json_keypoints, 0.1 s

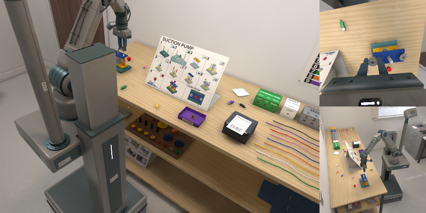R 264 -476 167, 0 1 -100, 100 4 0, 27. Base. Camera -739 370 751, 49 -62 -62, -75 -66 7
{"arm": {"points": [263.8, -478.0, 287.1, 240.2, -477.4, 167.1, 286.9, -475.5, 167.0]}, "base": [0.0, 0.0, 0.000]}

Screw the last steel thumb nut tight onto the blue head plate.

{"arm": {"points": [275.2, -496.6, 298.0, 266.4, -500.3, 177.9, 284.1, -491.0, 178.0]}}
